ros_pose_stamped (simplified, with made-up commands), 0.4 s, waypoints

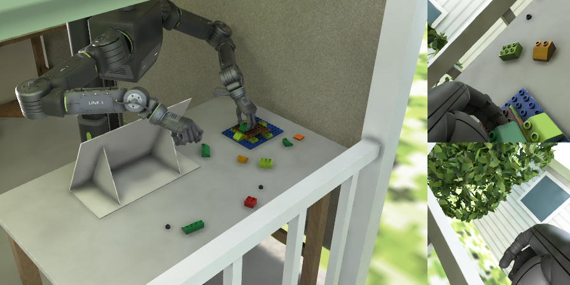R 417 -442 274, 34 0 -94, 94 0 34, 15, tips 14 20 91, 14 59 91, 5 37 62, -8 34 55, -17 33 50. L 472 62 51, 2 -1 -100, -84 55 -2, 26, tips 12 -19 104, 19 -58 105, 5 -58 105, -9 -36 47, -18 -35 43. Base. Camera 806 -1604 1077, -22 81 -55, 96 27 0
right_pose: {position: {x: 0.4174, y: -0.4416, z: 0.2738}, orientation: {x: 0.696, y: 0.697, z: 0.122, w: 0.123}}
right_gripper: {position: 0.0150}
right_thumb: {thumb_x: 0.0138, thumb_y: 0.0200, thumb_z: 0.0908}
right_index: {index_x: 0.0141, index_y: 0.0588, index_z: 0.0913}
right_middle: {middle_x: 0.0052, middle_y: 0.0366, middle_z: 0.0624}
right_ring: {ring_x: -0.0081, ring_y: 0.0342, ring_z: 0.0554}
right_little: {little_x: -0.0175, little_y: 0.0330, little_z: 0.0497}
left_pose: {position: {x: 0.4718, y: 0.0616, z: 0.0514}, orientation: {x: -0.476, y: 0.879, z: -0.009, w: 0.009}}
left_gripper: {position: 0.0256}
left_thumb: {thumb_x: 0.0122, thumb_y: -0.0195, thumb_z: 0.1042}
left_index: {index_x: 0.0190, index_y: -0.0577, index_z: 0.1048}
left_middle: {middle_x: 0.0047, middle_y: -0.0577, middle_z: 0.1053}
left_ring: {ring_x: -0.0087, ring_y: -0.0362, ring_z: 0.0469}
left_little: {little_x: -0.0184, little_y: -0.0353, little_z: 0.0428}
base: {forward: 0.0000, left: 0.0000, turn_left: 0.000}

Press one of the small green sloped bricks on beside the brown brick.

right_pose: {position: {x: 0.4177, y: -0.4415, z: 0.2737}, orientation: {x: 0.696, y: 0.697, z: 0.121, w: 0.122}}
right_gripper: {position: 0.0152}
right_thumb: {thumb_x: 0.0137, thumb_y: 0.0201, thumb_z: 0.0905}
right_middle: {middle_x: 0.0052, middle_y: 0.0367, middle_z: 0.0616}
right_ring: {ring_x: -0.0081, ring_y: 0.0343, ring_z: 0.0548}
right_little: {little_x: -0.0172, little_y: 0.0329, little_z: 0.0496}
left_pose: {position: {x: 0.4710, y: 0.0624, z: 0.0409}, orientation: {x: -0.476, y: 0.879, z: -0.008, w: 0.008}}
left_gripper: {position: 0.0108}
left_thumb: {thumb_x: 0.0150, thumb_y: -0.0483, thumb_z: 0.0941}
left_index: {index_x: 0.0178, index_y: -0.0433, index_z: 0.1008}
left_middle: {middle_x: 0.0043, middle_y: -0.0435, middle_z: 0.0992}
left_ring: {ring_x: -0.0090, ring_y: -0.0356, ring_z: 0.0467}
left_little: {little_x: -0.0181, little_y: -0.0353, little_z: 0.0427}
base: {forward: 0.0001, left: 0.0000, turn_left: 0.000}
